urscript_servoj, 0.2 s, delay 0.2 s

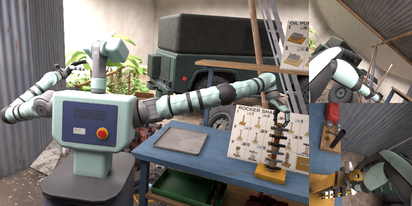R joints 79 113 -82 51 -152 128 -128, 203 -800 265, 0 0 -100, -83 -57 0, 22, tips 12 20 104, 20 56 105, 5 55 106. L joints 24 65 12 119 108 -19 63, 482 253 430, 22 -97 15, -89 -26 -37, 81, tips 13 10 103, 18 -89 104, 3 -89 105. Torso joints 239. Base. Camera -983 -384 633, 96 13 -26, 15 -99 5
servoj([1.3834, 1.9644, -1.4311, 0.8982, -2.6598, 2.2299, -2.2316]) # right
rq_move(184) # right
set_thumb([0.012, 0.020, 0.104]) # right
set_index([0.020, 0.056, 0.105]) # right
set_middle([0.005, 0.055, 0.106]) # right
servoj([0.4175, 1.1342, 0.2061, 2.0825, 1.8859, -0.3338, 1.0950]) # left
rq_move(0) # left
set_thumb([0.013, 0.010, 0.103]) # left
set_index([0.018, -0.089, 0.104]) # left
set_middle([0.003, -0.089, 0.105]) # left
set_torso([0.239])
set_base([0.000, 0.000, 0.0000])

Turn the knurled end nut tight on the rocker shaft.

servoj([1.3823, 1.9651, -1.4318, 0.9009, -2.6573, 2.2284, -2.2281]) # right
rq_move(145) # right
set_thumb([0.012, 0.013, 0.105]) # right
set_index([0.020, 0.064, 0.106]) # right
set_middle([0.005, 0.064, 0.106]) # right
set_base([0.000, 0.000, -0.0003])
